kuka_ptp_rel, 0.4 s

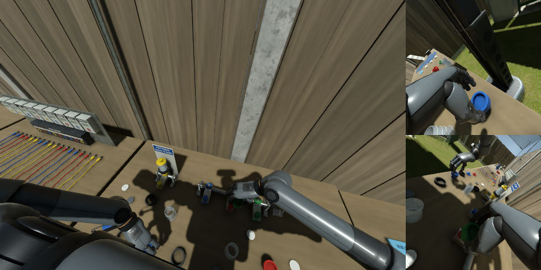R joints 25 52 -55 119 73 -55 -40, 406 -61 137, 1 1 -100, -8 100 1, 45, tips 17 17 124, 26 78 125, 6 79 124, -15 73 121. L joints 2 96 -67 134 95 -31 -94, 150 281 68, -1 1 -100, 37 93 1, 62, tips 17 -7 124, 27 -86 124, 6 -86 124, -16 -86 121. Torso joints 835. Base. Camera 129 24 775, 70 21 -68, 29 -96 0

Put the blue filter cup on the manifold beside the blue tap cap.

R: PTP_REL {A1 0.13, A2 4.98, A3 6.08, A4 -7.76, A5 11.97, A6 -1.00, A7 -11.15}
R: GRIP(30.4)
